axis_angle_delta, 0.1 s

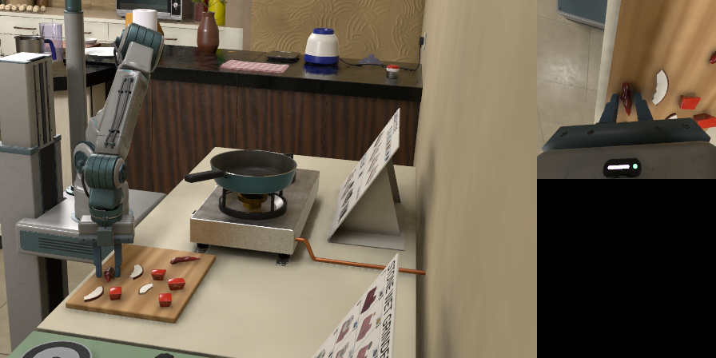R 262 -399 27, 0 0 -100, 95 33 0, 29. Base. Camera 862 -1668 719, -19 93 -32, 98 22 4

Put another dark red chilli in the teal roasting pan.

position: 0.0 0.0 0.0; rotation: -0.11 -0.59 0.80 0.1; gripper: 2.0
base: 0.0 0.0 0.0
